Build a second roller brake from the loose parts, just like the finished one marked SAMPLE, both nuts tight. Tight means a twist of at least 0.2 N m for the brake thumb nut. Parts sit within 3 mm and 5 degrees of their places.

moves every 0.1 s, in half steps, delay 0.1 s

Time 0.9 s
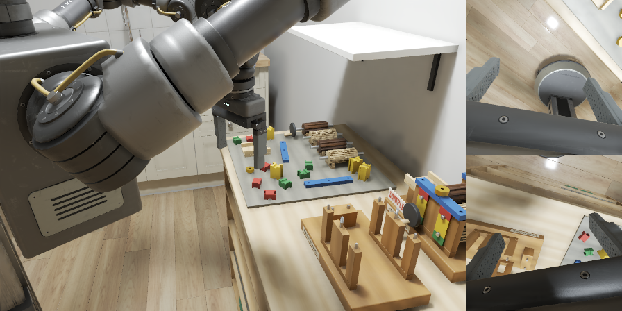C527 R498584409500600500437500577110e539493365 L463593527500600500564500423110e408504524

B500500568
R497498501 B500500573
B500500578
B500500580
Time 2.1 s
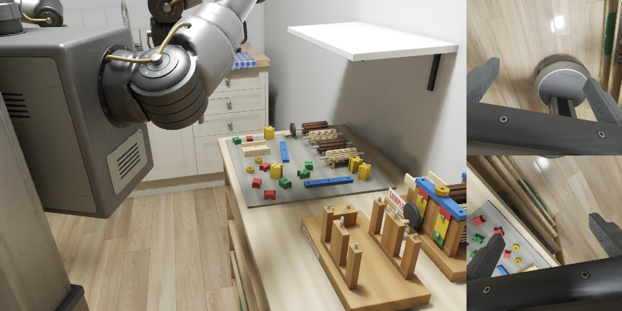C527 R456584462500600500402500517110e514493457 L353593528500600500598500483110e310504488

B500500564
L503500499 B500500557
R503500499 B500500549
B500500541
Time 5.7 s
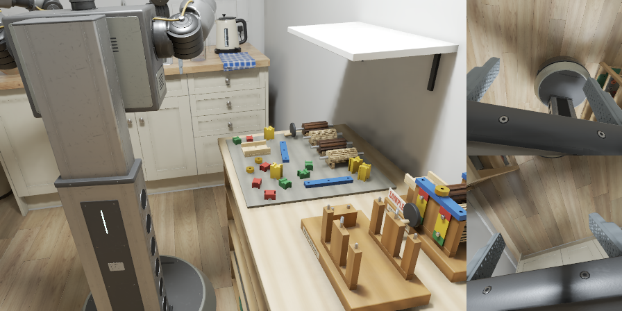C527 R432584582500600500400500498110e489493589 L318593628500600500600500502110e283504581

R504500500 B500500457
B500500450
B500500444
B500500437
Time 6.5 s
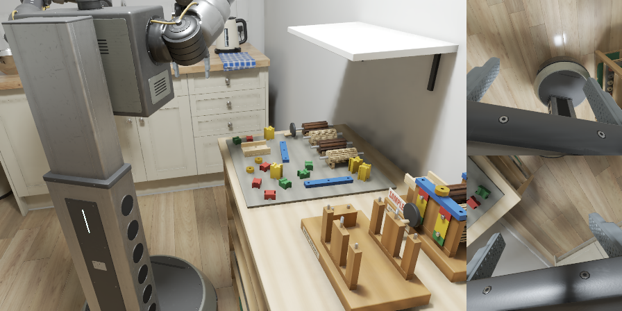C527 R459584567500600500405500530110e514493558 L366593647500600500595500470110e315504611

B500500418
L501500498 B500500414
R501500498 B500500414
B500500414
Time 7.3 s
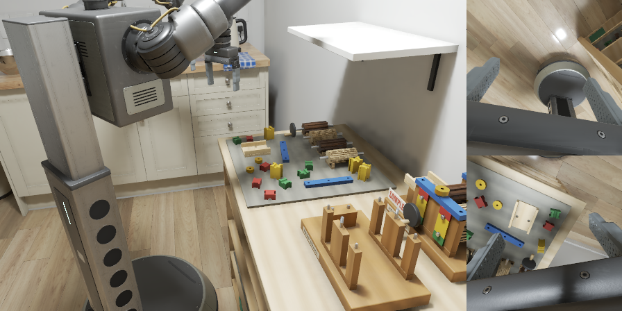C527 R488584529500600500430500572110e532493496 L444593643500600500570500428110e381504636

B500500423
B500500427
B500500432
B500500438
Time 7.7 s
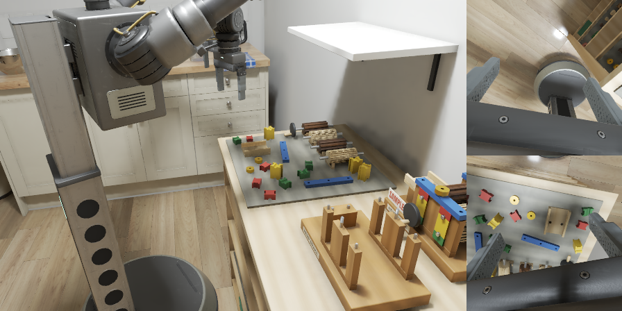C527 R494584506500600500450500586110e528493459 L479593628500600500550500414110e421504635

B500500444
R499500502 L498500504 B500500451
B500500458
L496500503 B500500465
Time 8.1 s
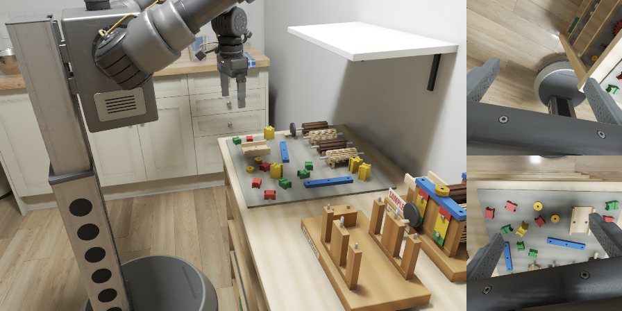C527 R495584493500600500462500592110e523493444 L496593616500600500538500408110e438504632

R499498502 B500500473
B500500481
B500500489
R499500502 L498500504
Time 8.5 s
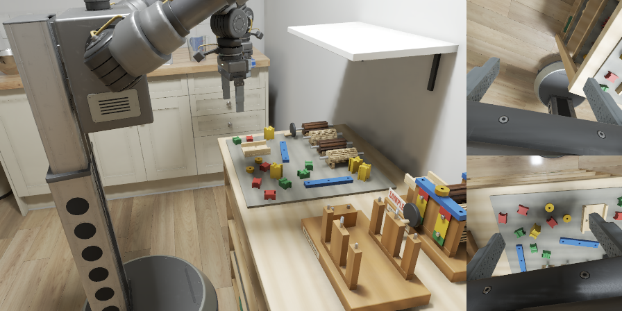C527 R495584486500600500469500595110e518493433 L505593608500600500531500405110e450504628

hold
L499500502
hold
R500500500
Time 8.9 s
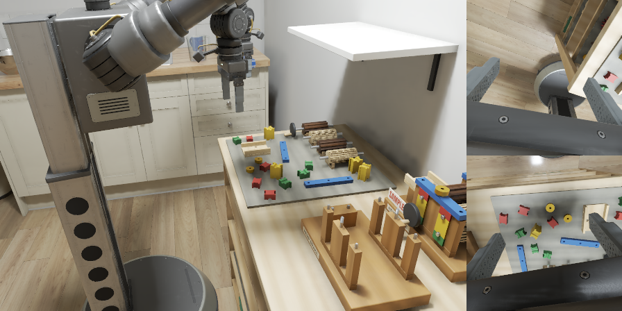C527 R495584486500600500469500595110e518493433 L505593609500600500531500405110e450504628

hold
hold
hold
R496512516500510500460
R493524532500522500460
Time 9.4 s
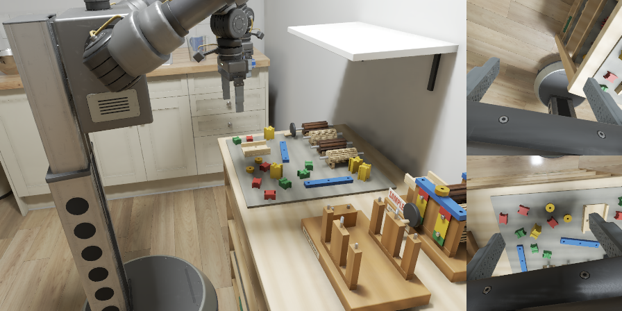C527 R495584487500600500469500595110e518493433 L505593609500600500531500405110e450504628

R488544556500540500460
R482556576500552500460
R480568593500564500460
R482572598500568500460
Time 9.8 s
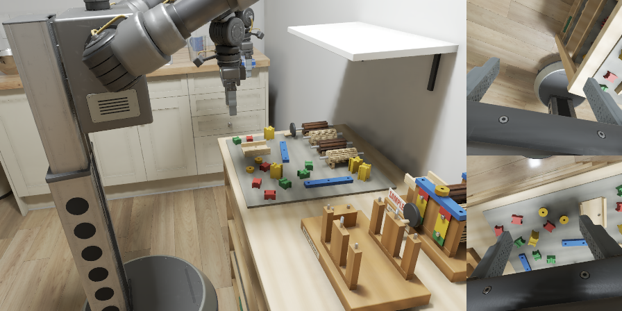C527 R493592496500600500492500600079e520498447 L505593609500600500531500405110e450504628

R484576599501570498464e492562614
R488576601501570498500e487564607
R494576602503570499500e483570597
R498576602503570499500e481576587
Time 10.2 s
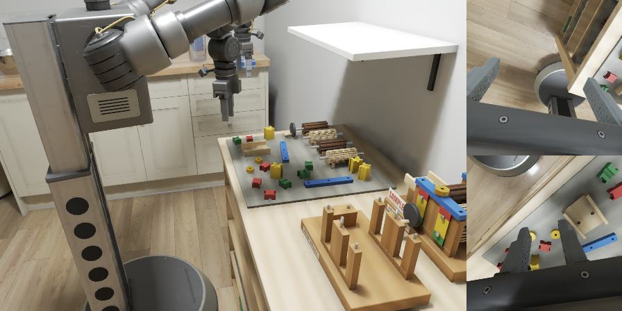C527 R490606516500600499538501592034e519510470 L505593609500600500531500405110e450504628

R507578602503572499500e474576583
R514576601500570500500
R525572593501566498500
R530566580503560499500
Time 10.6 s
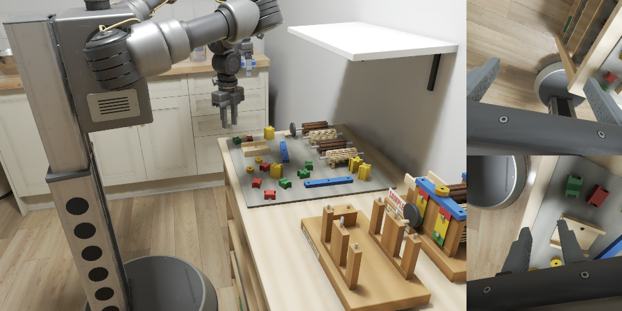C527 R491621536500600499577501564034e514525487 L505593609500600500531500405110e450504628

R527554554503542499500
R518544527503522499500
R509526509501508498500
hold
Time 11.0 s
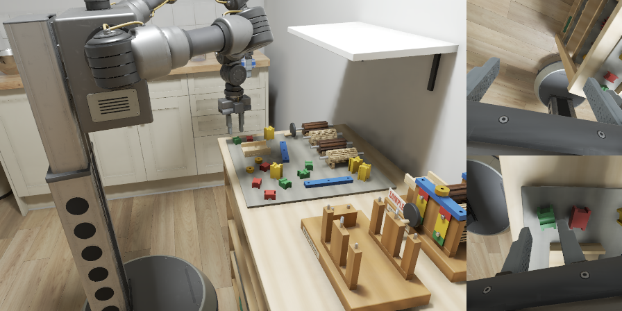C527 R495633547500600499592501539034e509536495 L505593609500600500531500405110e450504628

hold
hold
R500510500
R500522500
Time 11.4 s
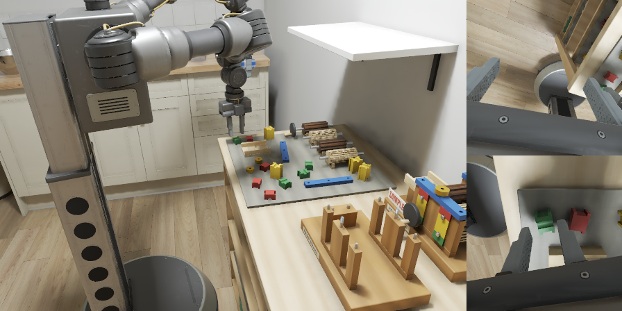C527 R495634548500600500593500538034e509537495 L505593609500600500531500405110e450504628

R500530500
R502526501
R500516500
hold
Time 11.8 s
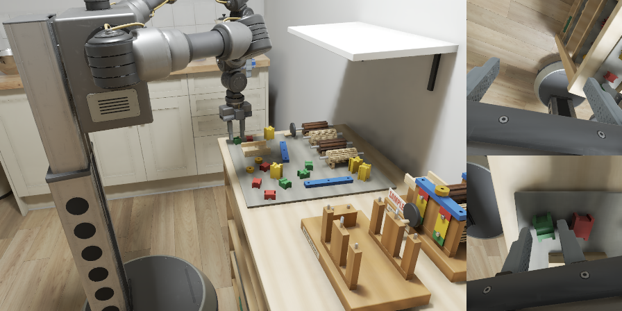C527 R496639548500600500593500538034e509541496 L505593609500600500531500405110e450504628

R501500498
R501500498502500501466
hold
hold
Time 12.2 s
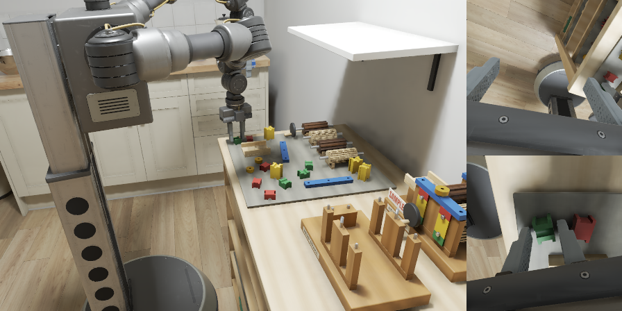C527 R496640548500600500593500538034e509541495 L505593609500600500531500405110e450504628

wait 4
R500502500
hold
hold
R498482499
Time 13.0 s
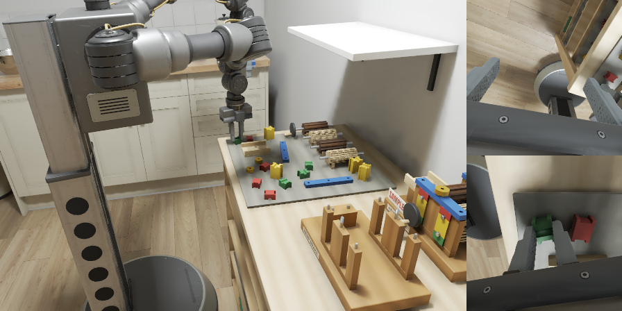C527 R496640548500600500593500538023e509541495 L505593609500600500531500405110e450504628

R499460493500504500500
R504446464500518500500
R508448426500536500500
R513458393500554500500
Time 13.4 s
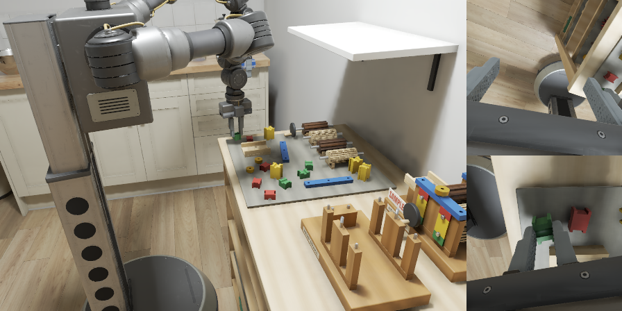C527 R496634546500600500594500534023e511537493 L505594609500600500531500405110e450504628

R516468374500564500500e555466398
R520474367499568502500e550460391
R520474367497568501500
R523476369497568501500
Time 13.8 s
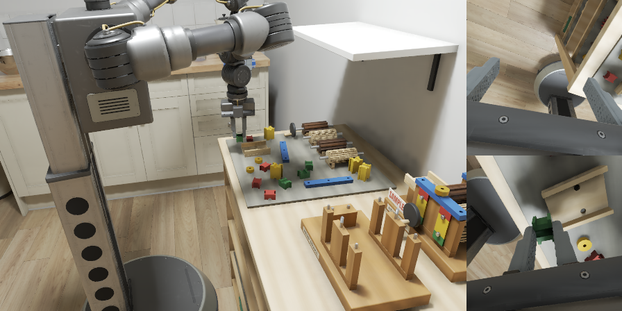C527 R499626523501600501600499494023e522531473 L505593609500600500531500405110e450504628

R528476369499568502500
R533476367499568502500
R535474368499568502500e511476362
R538474369497568501500
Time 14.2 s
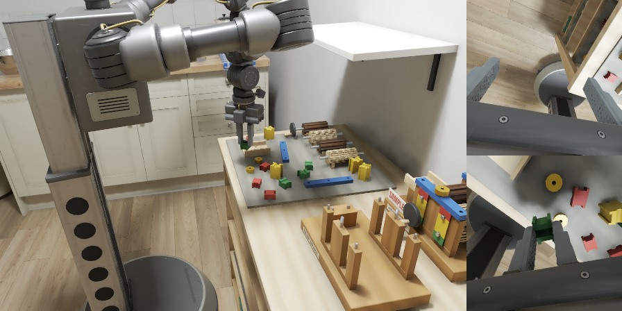C527 R504621497500600501587500451023e529527448 L505593609500600500531500405110e450504628

R543474374498568499500
R547476374500568500500
R551476376500568500500
R554476375499568502500e453468365
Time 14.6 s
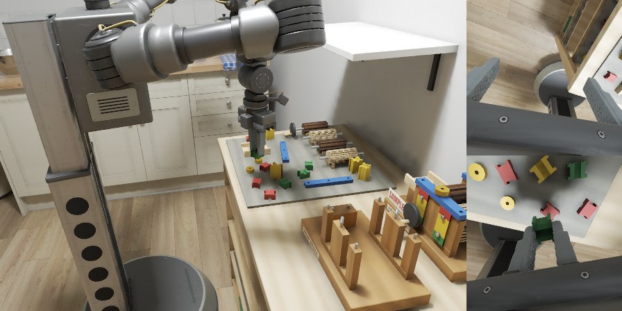C527 R514616469501600501550500414023e525523410 L505593609500600500531500405110e450504628

R557474381498566499500e447464377
R561472383498568499500e443478386
R564472385500568500500e442498397
R568476386500566500500e444504410
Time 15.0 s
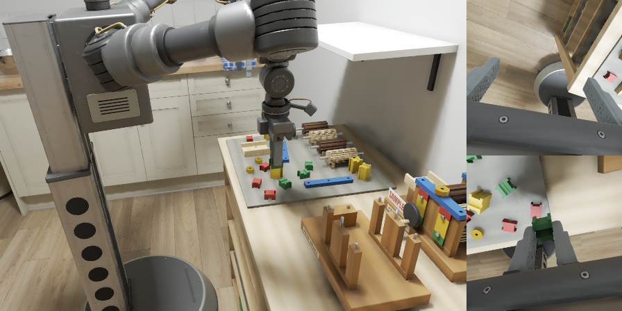C527 R525611445500600500506500400023e514519387 L505593609500600500531500405110e450504628

R572476386500568500500e448504425
R575476390498566499500
R580474394498566499500
R583474396498568499500e480488481
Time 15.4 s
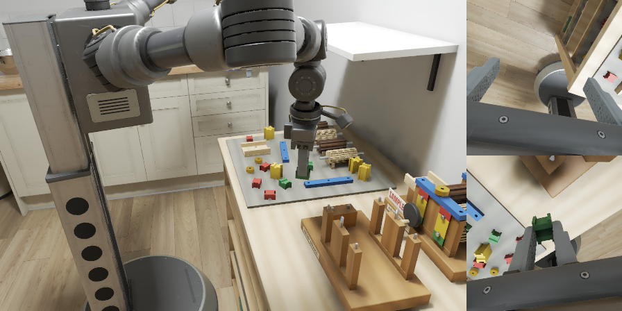C527 R537607426500600501466501406023e507520376 L505593609500600500531500405110e450504628

R588476396497568501500e491482496
R591482398498568499500e504488509
R594488402498568499500
R597494405496568498500
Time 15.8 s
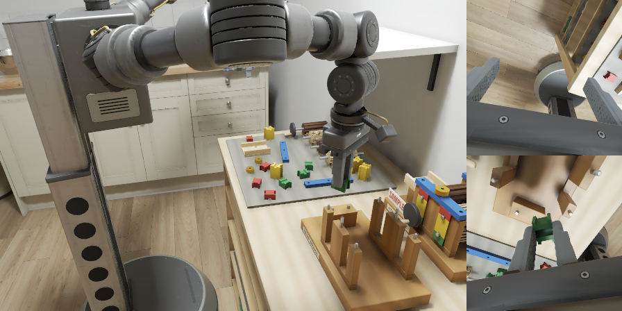C527 R556602403500600501424500436023e505518375 L505593609500600500531500405110e450504628

R597498408496566498500
R587506420496558498500
R572516436498548499500
R545530464498528499500
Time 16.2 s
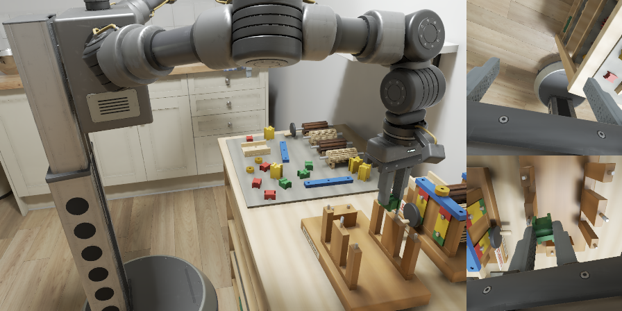C527 R574602385500600501404500474023e515522387 L505593609500600500531500405110e450504628

R521538486498512499500
R505532498
R502518501
R501508503
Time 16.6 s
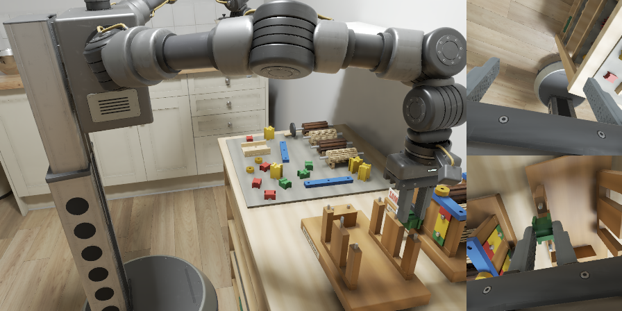C527 R578608382500600500401500483023e518526390 L505593609500600500531500405110e450504628

hold
hold
hold
hold
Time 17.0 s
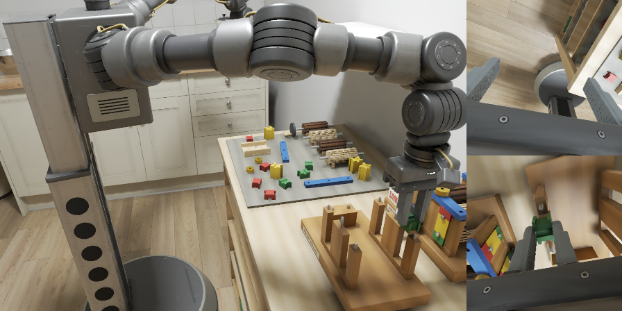C527 R578609382500600500402500482023e518527390 L505593609500600500531500405110e450504628

R498500499
R498502499
R498504499498500499500
R498506499
R497506501
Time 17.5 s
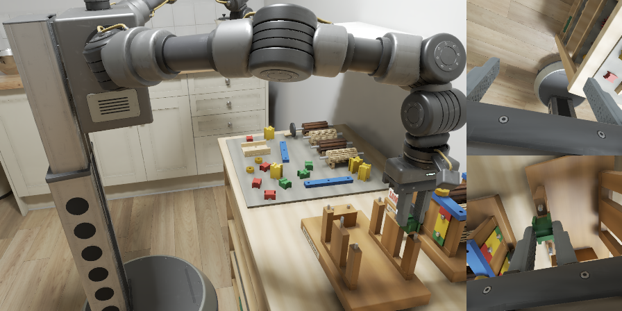C527 R578610382500600499402500482023e517527390 L505593609500600500531500405110e450504628

R498506499
R500508500
R500508500
R500508500
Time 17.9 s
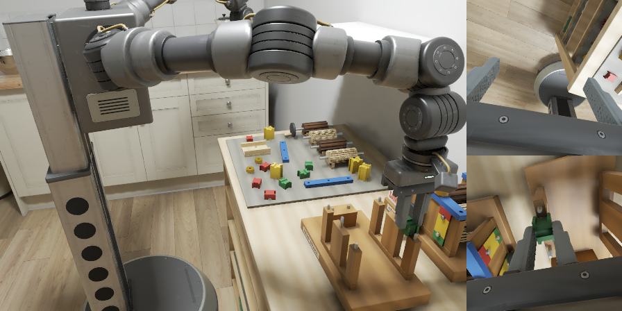C527 R577611382500600499402500482023e517528389 L505593609500600500531500405110e450504628

R500506500
R500506500
hold
hold
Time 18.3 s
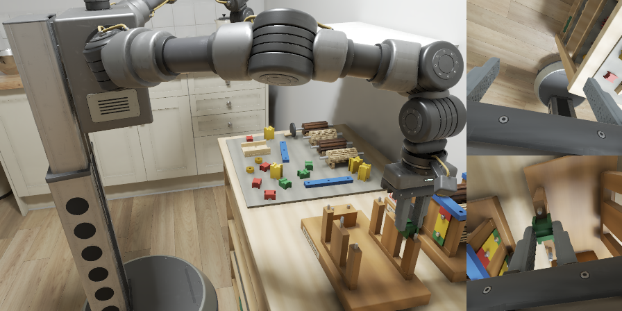C527 R577612382500600499402500482023e518529389 L505593609500600500531500405110e450504628

hold
R500516500
R500534500
R500552500
R500558500
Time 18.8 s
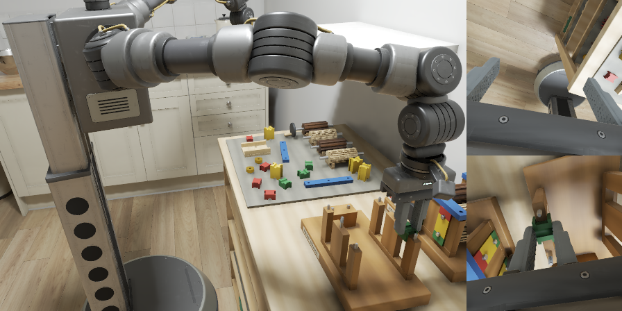C527 R577615382500600499402500482023e518530389 L505593609500600500531500405110e450504628

R500558500
R500552500
R500538500
R500524500500500500510
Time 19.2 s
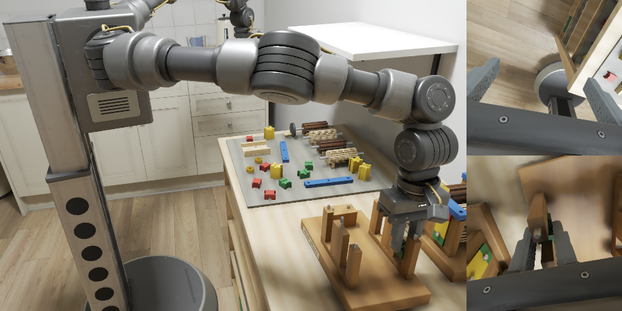C527 R577626382500600499402500482023e519537390 L505593609500600500531500405110e450504628

R499510502500500500508
hold
R500500500
hold
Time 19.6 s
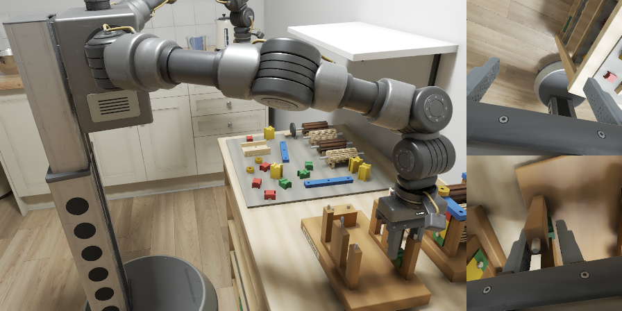C527 R577630382500600499402500482032e519539391 L505593609500600500531500405110e450504628

hold
hold
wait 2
R498478499
R498454499
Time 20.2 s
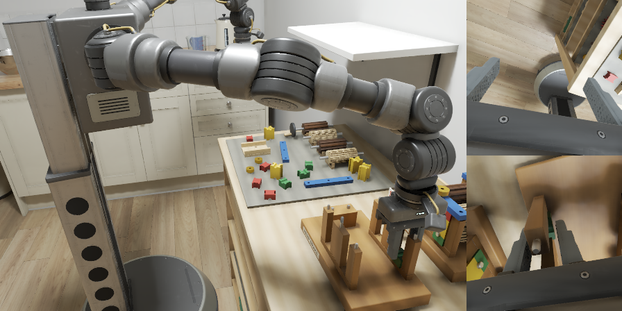C527 R577630382500600499402500482031e519539391 L505593609500600500531500405110e450504628

R500426500
R497410501500500500506
R496400503
R487408509
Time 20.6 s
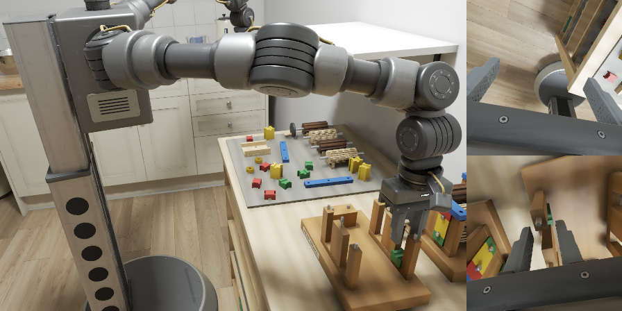C527 R577615382501600499402500482031e517529389 L505593609500600500531500405110e450504628

R461442530499496502500
R433476554499490502500
R414494573500486500500e445480430
R406498585502486501500e452482445
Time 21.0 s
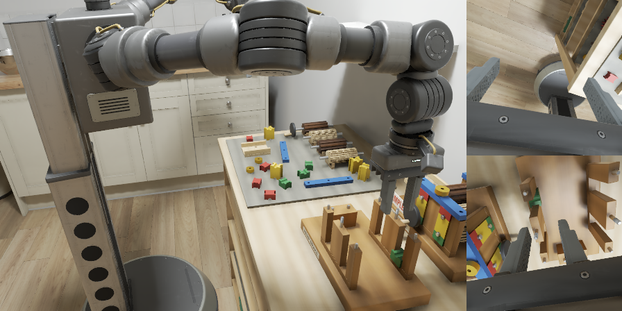C527 R571605387500600499402500480037e511524381 L505594609500600500531500405110e450504628

R404504598502488501500e469494464
R411512607502488501500e486500484
R422524611502486501500
R430536613503486504500
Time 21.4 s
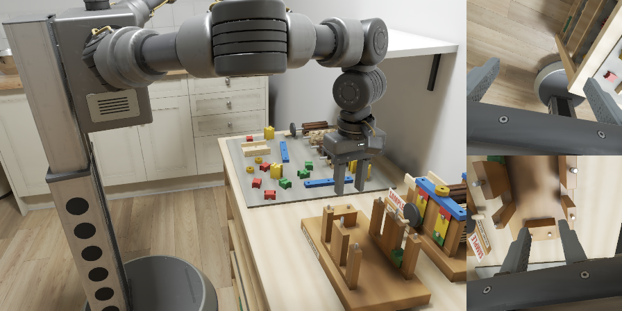C527 R553605405501600498404501471037e504522373 L505593609500600500531500405110e450504628

R437546616503486504500
R443550619501488503500
R451550621502488501500e554512572
R455550625502488501500e559512588
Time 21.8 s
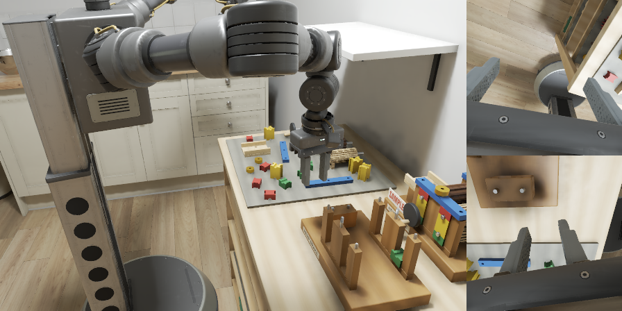C527 R540613427501600499407500462037e510524380 L505593609500600500531500405110e450504628

R464550625502486501500e559518601
R472550627502486501500e556524606
R480548622502488501500e549530612
R486546614502488501500e539538605
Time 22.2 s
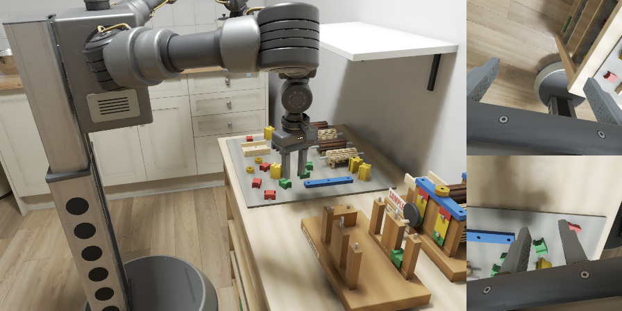C527 R533623452501600499411500454037e522527399 L505593609500600500531500405110e450504628

R492546583e526544578
R495546547e514538547
R497532514e505524516
R499516502
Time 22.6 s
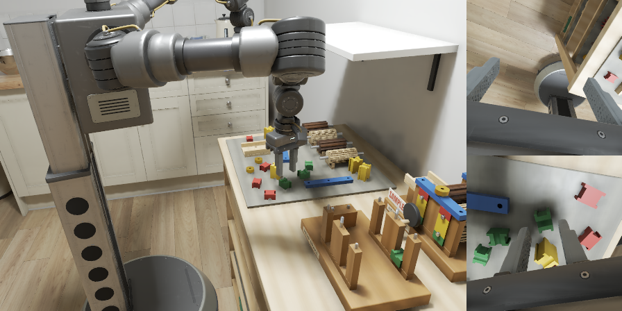C527 R531632469500600499414500449037e528534416 L505593609500600500531500405110e450504628

hold
R500498500500498500500
hold
hold
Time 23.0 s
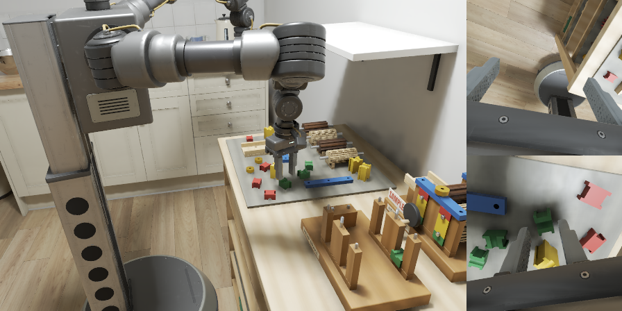C527 R531634469500600500414500449037e528536416 L505593609500600500531500405110e450504628

R500512500
R500522500
R500528500
R500526500
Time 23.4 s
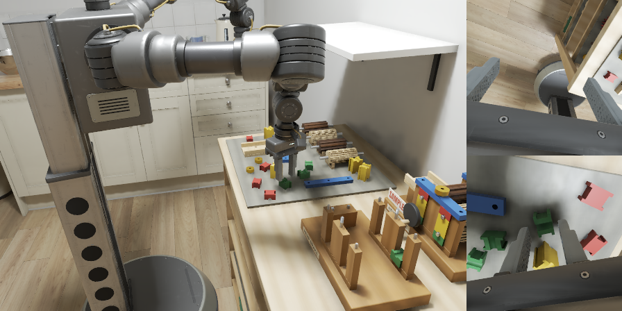C527 R531637469500600500414500449037e528538417 L505593609500600500531500405110e450504628

R498518499
hold
hold
R500500500500500500463
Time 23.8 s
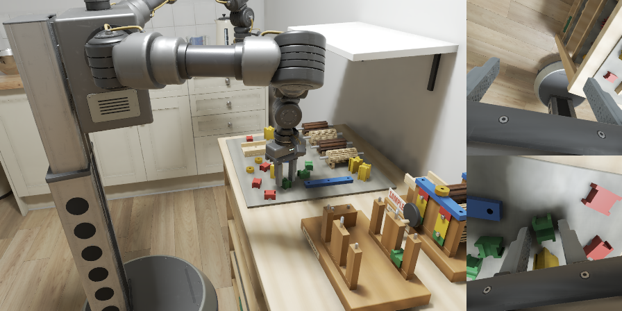C527 R531640469500600499414500449037e528540417 L505593609500600500531500405110e450504628

hold
hold
hold
hold
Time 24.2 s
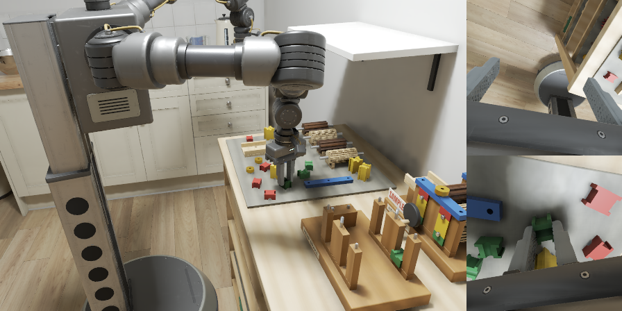C527 R531640469500600499414500449023e528540417 L505593609500600500531500405110e450504628

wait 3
R500502500
hold
hold
R500482500
R499458497
R500432491
R498420477500502500500
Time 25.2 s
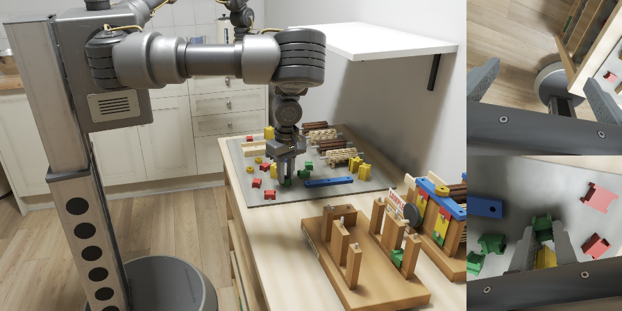C527 R531636469500600499414500449023e528538416 L505593609500600500531500405110e450504628

R498426441500508500500e478446436
R498440405500512500500e465456404
R501450382500514500500e453468385
R504454377499512502500e444478380
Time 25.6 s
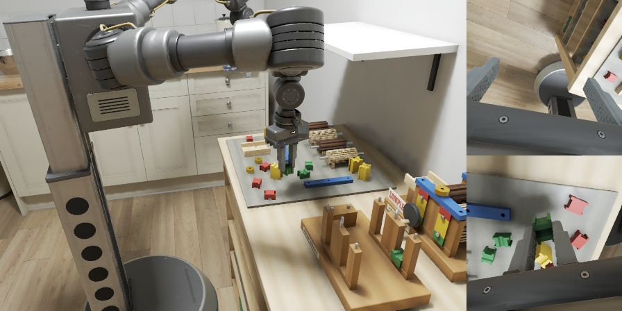C527 R531622459501600500412500453023e524528404 L505594609500600500531500405110e450504628

R509452375499512502500e436474387
R510454377499512502500e431468401
R515454380498514499500e430474411
R518454379498514499500e429488418
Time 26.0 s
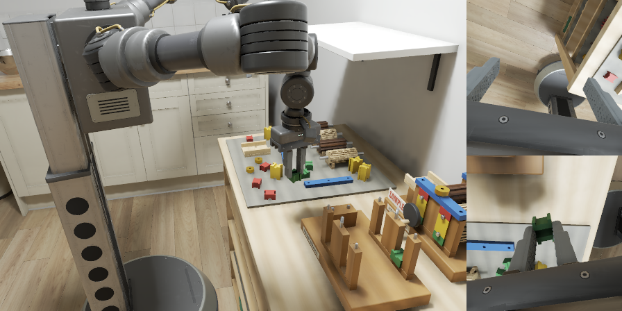C527 R532613435500600500408500460023e512523382 L505593609500600500531500405110e450504628

R522458379498514499500e432500426
R528462377499514502500e438496440
R535468377499514502500e449496454
R540476379497514501500e460502464
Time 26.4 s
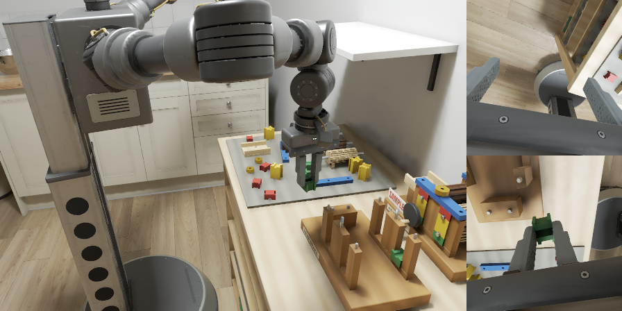C527 R536605411500600500405500469023e498522367 L505593609500600500531500405110e450504628

R545486379496514498500e475506479
R548496381496514498500e486504488
R543510401498512499500
R533522425498508499500
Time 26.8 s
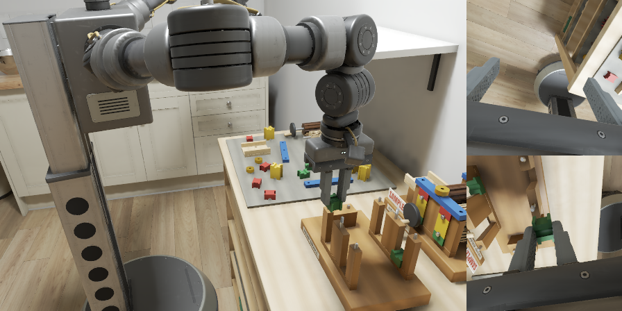C527 R545602384499600501402500479023e492523361 L505593609500600500531500405110e450504628

R519534458
R509538482496502498500
R504530497
R502518501
